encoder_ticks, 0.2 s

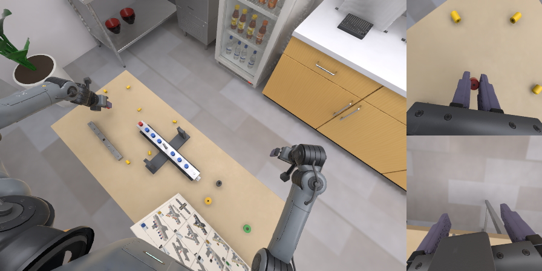R joints 9 -2 1 98 -21 -95 19, 520 -214 964, 21 0 -98, 0 -100 0, 94. L joints 32 77 -67 68 -35 -4 -75, 413 693 907, 30 16 -94, 45 -89 -1, 18. Torso joints 578. Base. Head 26 69. Camera 210 25 1686, 33 16 -93, 44 -90 0
2155,2023,2063,3159,1810,962,2270,94,2417,2924,1283,2818,1649,2004,1199,18,578,0,0,2048,2346,2830

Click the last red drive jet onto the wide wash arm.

2156,2024,2062,3159,1810,962,2270,94,2401,3001,1290,2993,1647,1954,1229,0,578,0,0,2048,2346,2830
